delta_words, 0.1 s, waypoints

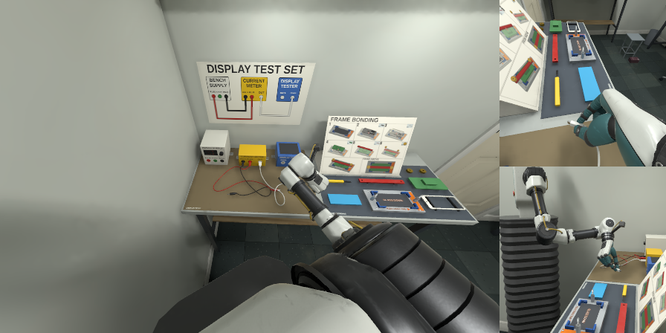R 307 641 474, 10 87 49, 84 19 -51, 0, tips 16 38 124, 16 54 125, 6 45 63, -10 43 56, -22 42 51. Base. Head -28 48. Camera 704, 0 74 67, 100 0 0

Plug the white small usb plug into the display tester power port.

R up 1 near 1 tipaway 0t501517494i503483493r500500500l501499501 B500500500 E498500
